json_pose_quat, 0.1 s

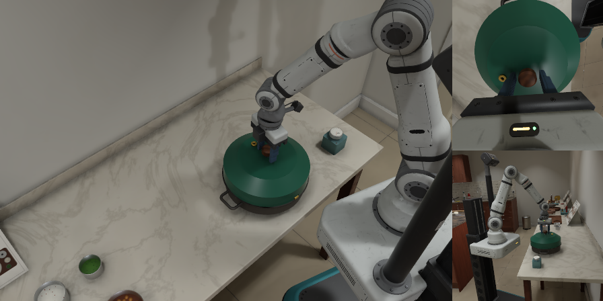R 383 245 157, 0 0 -100, -99 -13 0, 49. Base. Camera -339 706 1128, 60 -27 -75, -42 -91 0
{"arm": {"position": [0.383, 0.245, 0.157], "rotation": [0.001, 0.751, -0.660, 0.001], "gripper": 0.049}, "base": [0.000, 0.000, 0.000]}

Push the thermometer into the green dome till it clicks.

{"arm": {"position": [0.383, 0.245, 0.166], "rotation": [0.001, 0.751, -0.660, 0.000]}}
